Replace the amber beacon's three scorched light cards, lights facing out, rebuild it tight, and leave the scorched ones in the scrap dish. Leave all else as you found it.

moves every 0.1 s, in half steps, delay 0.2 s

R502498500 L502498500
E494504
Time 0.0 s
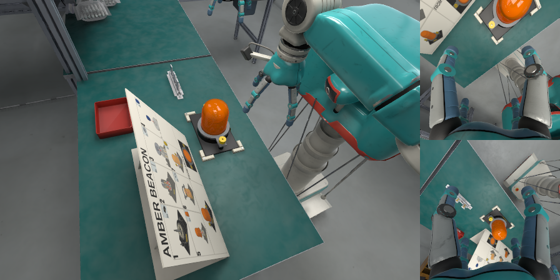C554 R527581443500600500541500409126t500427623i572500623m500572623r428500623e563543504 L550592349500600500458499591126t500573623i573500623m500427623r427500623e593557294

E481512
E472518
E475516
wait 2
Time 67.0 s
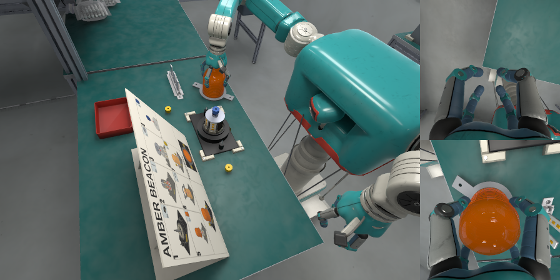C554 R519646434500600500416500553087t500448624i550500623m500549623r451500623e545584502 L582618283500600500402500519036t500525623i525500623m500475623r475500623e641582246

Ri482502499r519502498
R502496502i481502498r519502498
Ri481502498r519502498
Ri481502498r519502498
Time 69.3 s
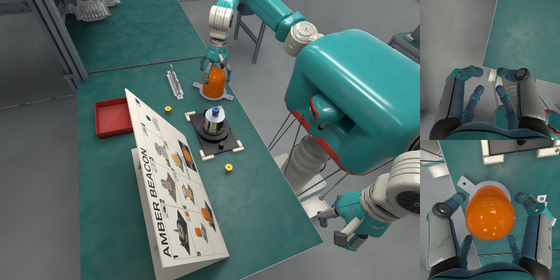C554 R520636434500600500415500553106t500440624i560500623m500560623r440500623e547582502 L582618283500600500402500519036t500525623i525500623m500475623r475500623e641583246

hold
hold
hold
R502488496500516500500t500508499i492500500m500493500r508500500
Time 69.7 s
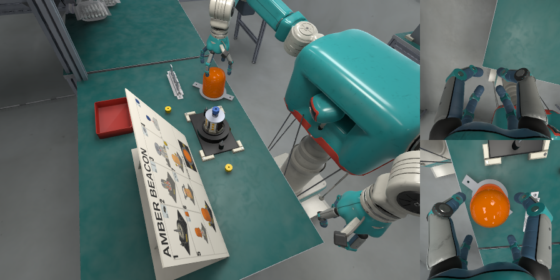C554 R520630434500600500415500553106t500440624i560500623m500560623r440500623e547581502 L582618283500600500402500519036t500525623i525500623m500475623r475500623e641583246

R502478488500534500500t500512499i488500500m500488500r512500500
R501466480500556502500i488500500m500488500r512500500
R501460474500572502500t500507500i488500500m500488500r512500500
R501458468500582500500t500504500i488500500m500488500r512500500
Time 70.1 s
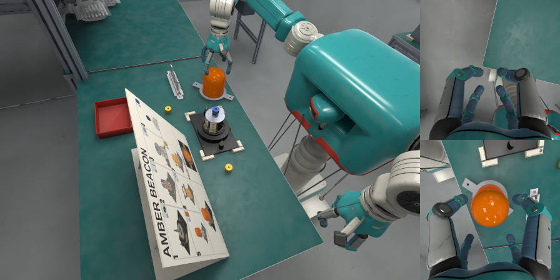C554 R520628433500600500426500567090t500449623i552500623m500552623r448500623e545580500 L582618283500600500402500519036t500525623i525500623m500475623r475500623e641583246

R501462462500588500500t500504500i488500500m500488500r512500500e475486467
R501470460500590500500t500506500i488500500m500488500r512500500e477482465
R503480458500590500500t500508500i488500500m500488500r512500500
R502490456500590502500t500512500i488500500m500488500r512500500
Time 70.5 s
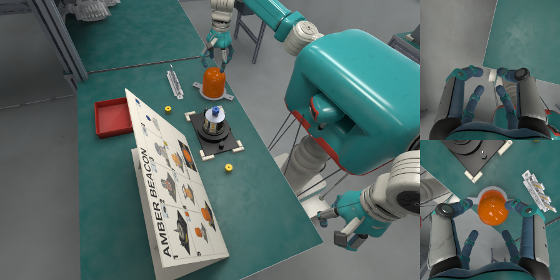C554 R519620425500600500479500598071t500455623i538500623m500539623r462500623e539578493 L582618283500600500402500519036t500525623i525500623m500475623r475500623e641583246

R500496454500592502500t500512500i495500500m500495500r505500500
R500498452498592500500t500512500i495500500m500495500r505500500
R502498452498590500500t500501500i496500499m500496499r504500499
R502496452500590502500t500503499i489500497m500489497r511500497
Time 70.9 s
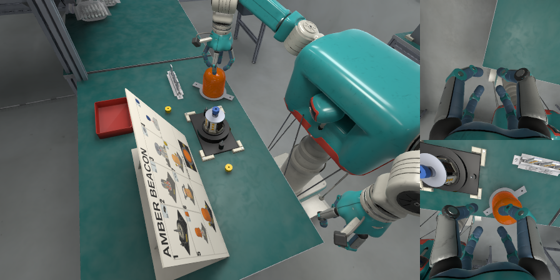C554 R519618415500600500544500590047t500468623i528500623m500528623r472500623e534577484 L582618283500600500402500519036t500525623i525500623m500475623r475500623e641583246

R502496454500592502500t500502500i499500500m500499500r501500500e484484457
R502496454500592500500t500506499i496500499m500495499r505500499e489480458
R502498454498590500500t500501500i504500501m500504501r496500501
R500498452498590502500t500501500i499500500m500499500r501500500
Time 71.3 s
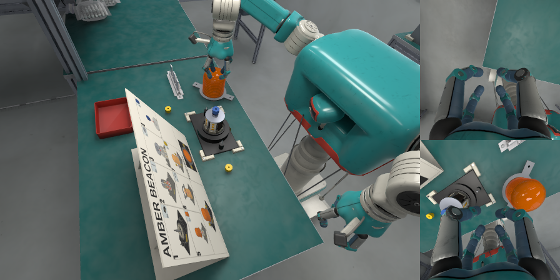C554 R519618405500600500590500543036t500472623i522500622m500522622r478500622e530574475 L582618283500600500402500519036t500525623i525500623m500475623r475500623e641583246

R500498452500590502500t500501501i503500501m500503501r496500501
R502496452500592500500
R502496452498592500500
R502498454498590500500
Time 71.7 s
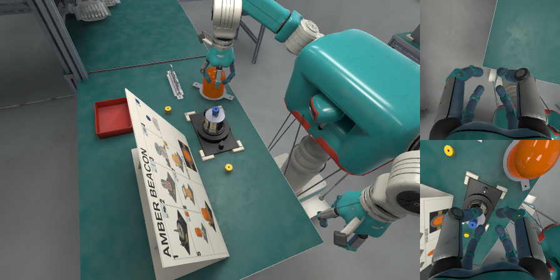C554 R519618394500600500597500477035t500474623i523500623m500523623r477500623e528571465 L582618283500600500402500519036t500525623i525500623m500475623r475500623e641583246

R502498456500590500500
R501502458500584502500
R501508460500574502500e501486462
R501518472500554500500
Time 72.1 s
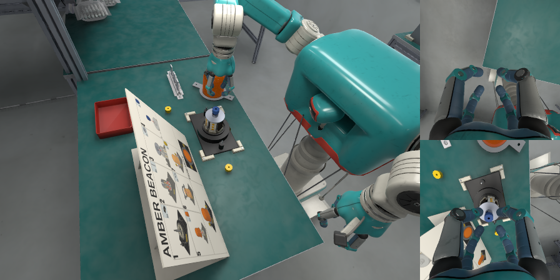C554 R519618384500600500562500422036t500475623i524500623m500524623r475500623e527569455 L582618283500600500402500519036t500525623i525500623m500475623r475500623e641583246

R501524484498532500500
R502518496498514500500
R502504500
hold
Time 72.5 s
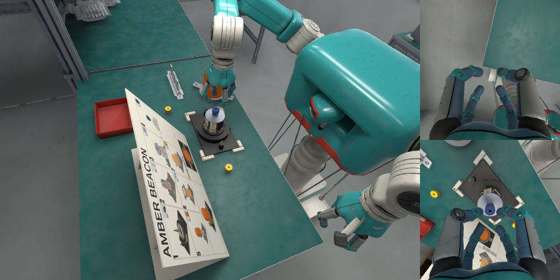C554 R519623379500600500532500405036t500475623i524500623m500524623r475500623e526568451 L582618283500600500402500519036t500525623i525500623m500475623r475500623e641582246

hold
hold
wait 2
R500512502500502500500
R500528502
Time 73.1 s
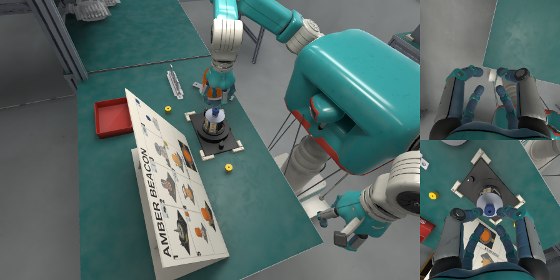C554 R519623379500600500532500405036t500475623i524500623m500524623r475500623e526568451 L582618283500600500402500519036t500525623i525500623m500475623r475500623e641582246

R500534500
R502532500
R502528500
R502520502
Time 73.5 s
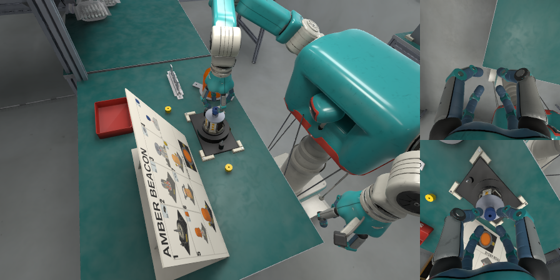C554 R519629379500600500531500405036t500475623i524500623m500524623r475500623e525571451 L582618283500600500402500519036t500525623i525500623m500475623r475500623e641582246

R502508500
hold
R500498500
hold
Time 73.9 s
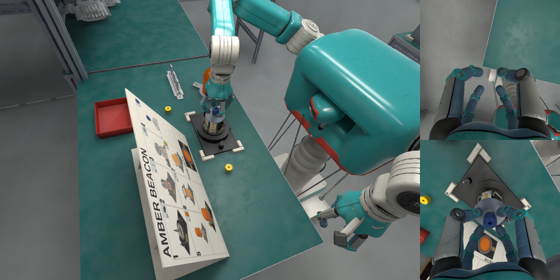C554 R519633379500600500531500405036t500475623i524500623m500524623r475500623e524573451 L582618283500600500402500519036t500525623i525500623m500475623r475500623e641582246

hold
hold
R502496502500494500500t500505500i495500500m500495500r505500500
R502496502500488500500
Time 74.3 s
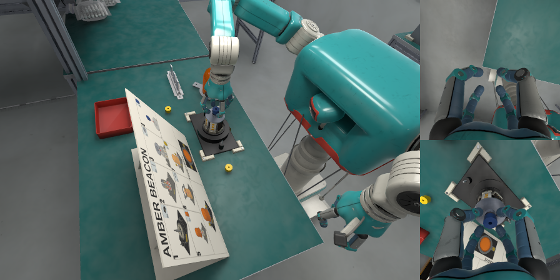C554 R519633379500600500531500405036t500475623i524500623m500524623r475500623e524573451 L582618283500600500402500519036t500525623i525500623m500475623r475500623e641582246

R502498500500480500500t500506500m500495500r505500500
R502498500500472500500t500506500i495500500m500495500r505500500
R502496500500458500500i495500500m500496500r505500500
R502496502500440500500t500504498i494500498m500494498r506500498
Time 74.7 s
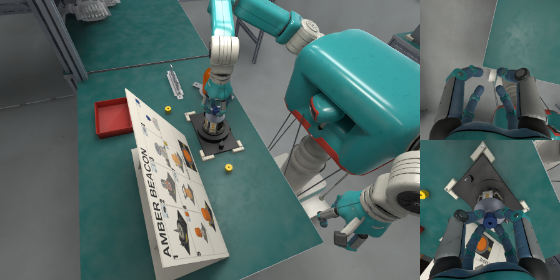C554 R519633379500600500544500410024t500482623i519500623m500519623r480500623e524574451 L582618283500600500402500519036t500525623i525500623m500475623r475500623e641582246

R502496500500416500500t500509495i487500493m500486493r513500493
R502498500500396500500t500513492i482500489m500481489r518500489
R502496500500388502500e496512500
R502496500500386502500t500513493i482500490m500481489r518500490
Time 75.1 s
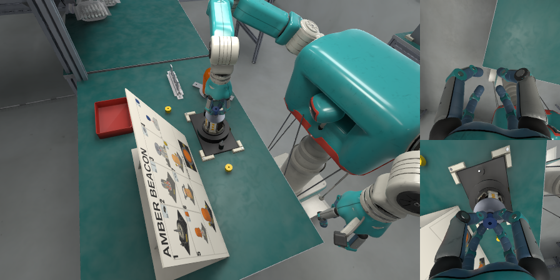C554 R519634379501600500587499450018t500484622i516500622m500516622r484500622e523576451 L582618283500600500402500519036t500525623i525500623m500475623r475500623e641582246

R502496500500386500500i482500490m500480489
R500494500500386500500t500513493
R502494500500384500500r518500490e498508500
R502494500500384500500
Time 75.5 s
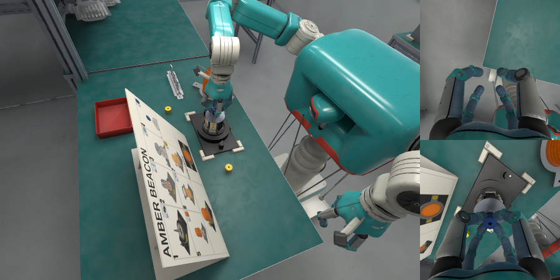C554 R519634379500600500595500531018t500485622i516500622m500516622r484500622e522580451 L582618283500600500402500519036t500525623i525500623m500475623r475500623e641582246

R502494502500386500500
R502496502500386500500
R502496500500386500500
R502494500502386500500
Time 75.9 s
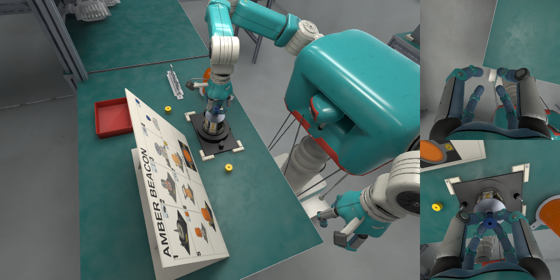C554 R519634379500600500540500592018t500484622i516500622m500516622r484500622e521582452 L582618283500600500402500519036t500525623i525500623m500475623r475500623e641583246

R502494502502386500500e498508498
R502496502500386500500
R500494502500386500500
R500494502500386500500
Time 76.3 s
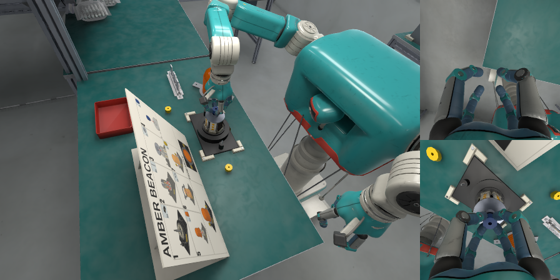C554 R519634379500600500458500591018t500484622i516500622m500516622r484500622e521585451 L582618283500600500402500519036t500525623i525500623m500475623r475500623e641583246

R502496500500384500500e498508498
R502496500500386500500
R502494500502386500500
R502494500502386500500
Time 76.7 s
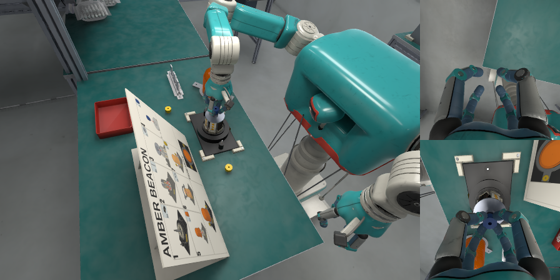C554 R519633379500600500404500529018t500485622i516500622m500516622r484500622e520587451 L582618283500600500402500519036t500525623i525500623m500475623r475500623e641582246

R502494500500386498500
R502494500500384498500
R502496500500384500500e498502498
R502494500500388500500
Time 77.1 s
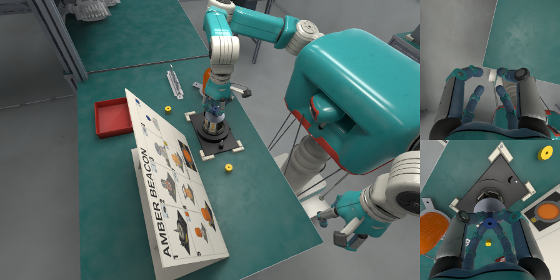C554 R519633379501600500415501447018t500484622i515500622m500516622r484500622e520590451 L582618283500600500402500519036t500525623i525500623m500475623r475500623e641582246

R502494500500406500500
R502496500500428500500
R502496502500460500500
R502496500500486500500
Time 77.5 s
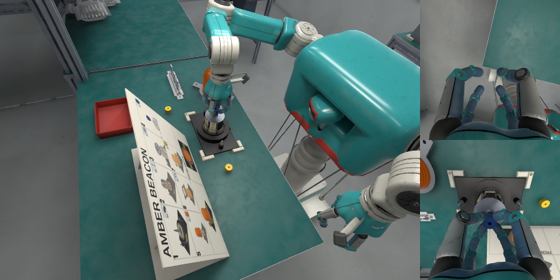C554 R519633379500600500468500405018t500484622i515500622m500516622r484500622e519591451 L582618283500600500402500519036t500525623i525500623m500475623r475500623e641583246

hold
hold
R502496500500506500500t500507497i490500496m500489495r510500496
R502494500500514500500t500499500i499500500m500499500r501500500
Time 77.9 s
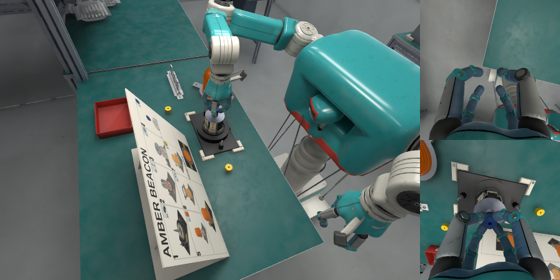C554 R519633379500600500474500403018t500484622i515500622m500515622r484500622e519591450 L582618283500600500402500519036t500525623i525500623m500475623r475500623e641583246

R502496500500524500500t500498500i501500500m500501500r499500500
R502496502500536502500t500498500i503500500m500503500r498500500
R502496502500560502500t500497499i504500499m500504499r497500499
R502498502500582500500t500495500i506500500m500506500r495500500
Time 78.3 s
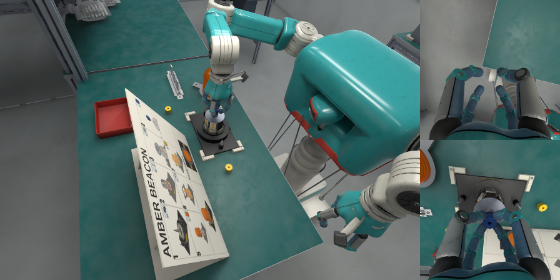C554 R519633379500600500458500409022t500482623i517500622m500517623r482500623e520591450 L582618283500600500402500519036t500525623i525500623m500475623r475500623e641583246

R500498502500598500500t500495500m500506500r494500500
R500496500500606500500t500496501i504500501r496500501
R502496500498610500500r497500501
R502498500498610500500i502500501m500501501e502486504
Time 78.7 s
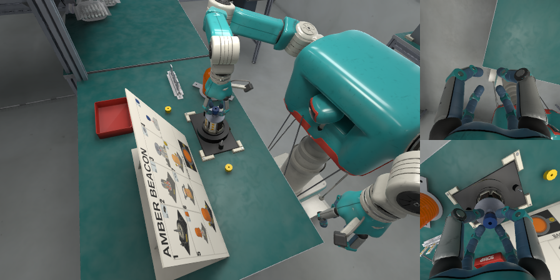C554 R519633379500600500410500456033t500477623i523500622m500523623r477500623e520589450 L582618283500600500402500519036t500525623i525500623m500475623r475500623e641583246

R502498502500610500500
R502498502500608502500
R502500500500610500500
R500496500498610500500
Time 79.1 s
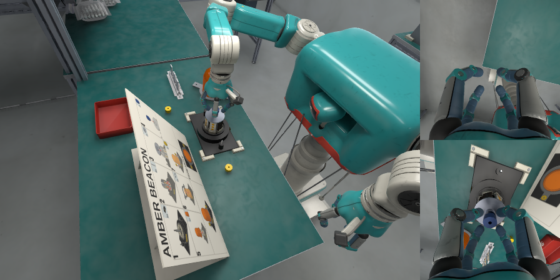C554 R519633379500600500406500535035t500476623i524500623m500525623r476500623e520587451 L582618283500600500402500519036t500525623i525500623m500475623r475500623e641582246

R502496502500610502500e504482502
R502496502500610502500
R502496500498610500500
R502496500498608500500
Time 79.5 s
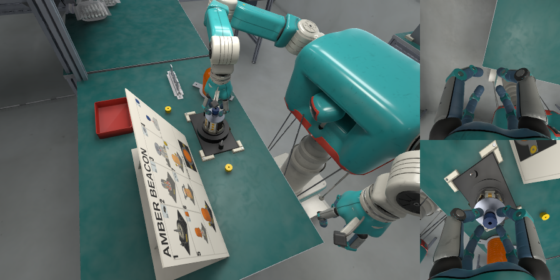C554 R519633379500600500461500592035t500476623i524500623m500524623r476500623e521584451 L582618283500600500402500519036t500525623i525500623m500475623r475500623e641582246

R502496502500608500500
R502496500500610500500
R500498500500610500500
R500498502500610502500e506480500
